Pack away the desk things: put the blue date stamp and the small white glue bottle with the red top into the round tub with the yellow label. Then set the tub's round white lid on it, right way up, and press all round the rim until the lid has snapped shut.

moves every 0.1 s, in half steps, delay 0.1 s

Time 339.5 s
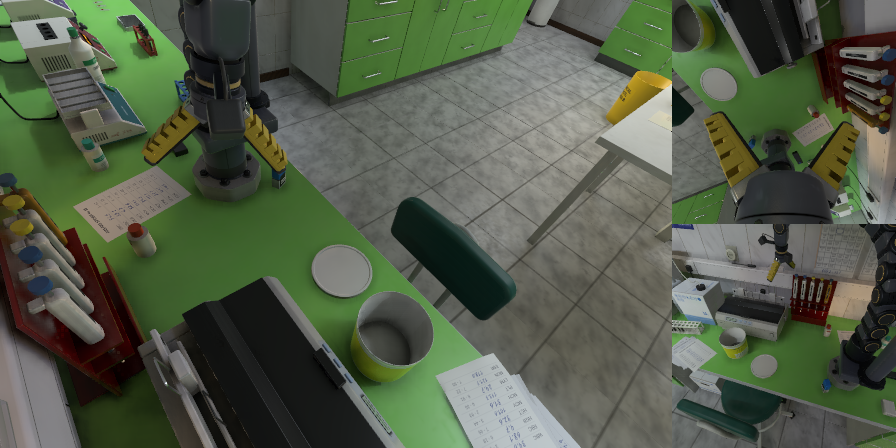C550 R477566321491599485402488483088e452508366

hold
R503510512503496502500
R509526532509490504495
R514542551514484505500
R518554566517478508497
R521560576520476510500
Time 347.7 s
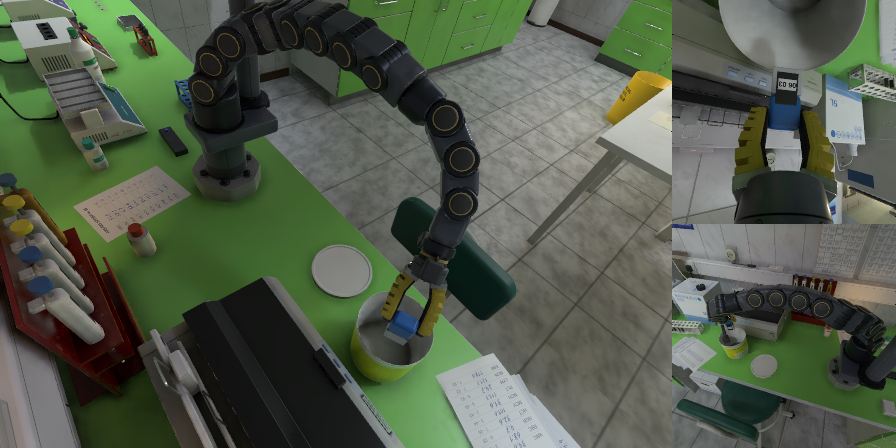C550 R540612302474575439592500460033e524553364

hold
R499518502501500498500
R498546509505500496500
R498572509505500496500
R499592504
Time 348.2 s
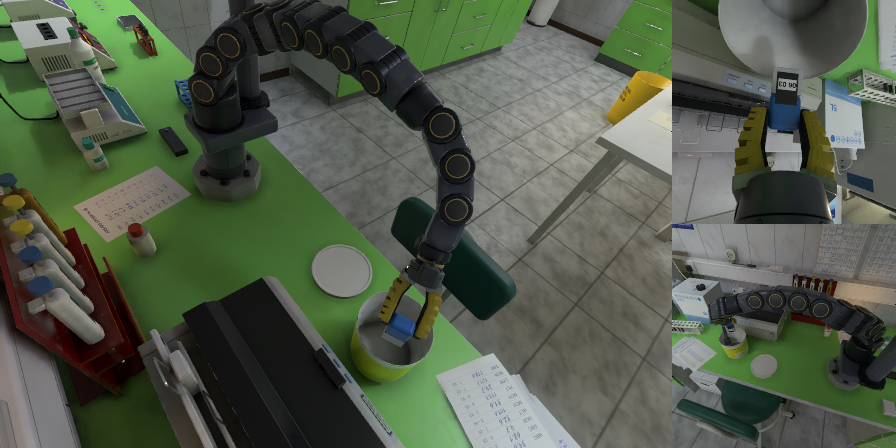C550 R540617302474576440592500461033e524556364

R500598503
R502592501
R500574500
R500552500
R498530499
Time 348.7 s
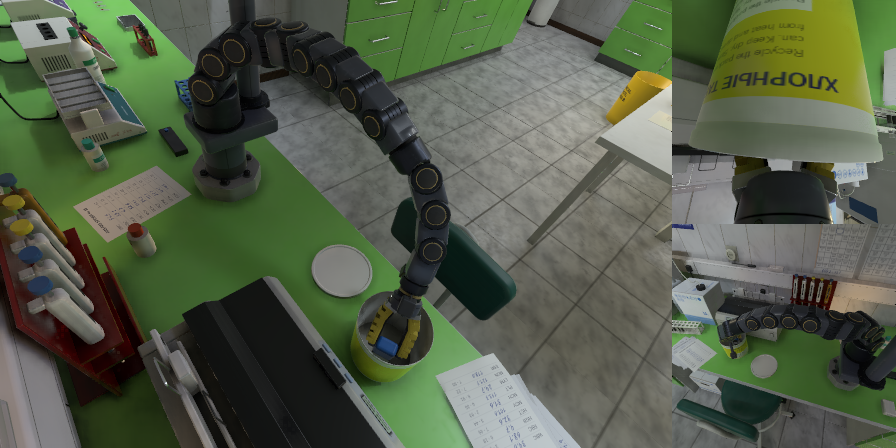C550 R540641303475577441592500461033e528573363

R500514500500500500514
hold
hold
hold
hold
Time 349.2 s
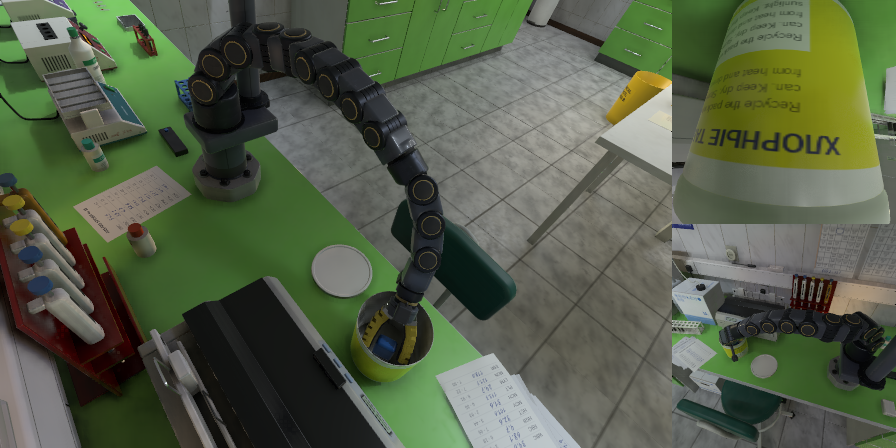C550 R540646303475577441592500460045e529577363

hold
hold
hold
hold
hold
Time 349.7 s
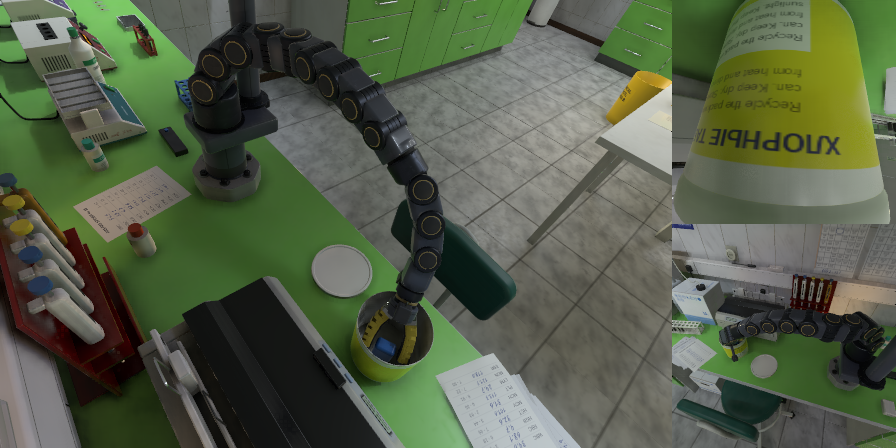C550 R540646303475577441592500461045e529577363

R498472499
R498442499
R500416500e485434504
R496404502501502498500e479426504
R478404509504508495500
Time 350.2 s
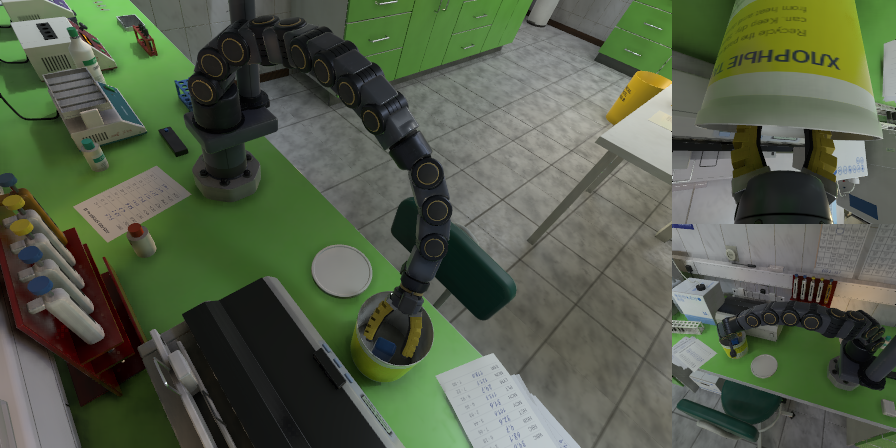C550 R540635303475577441592500461045e527568363

R456418519506514492500
R432448527507520488500
R418474533508524483500
R411490535512528481500
R410496537512528481500
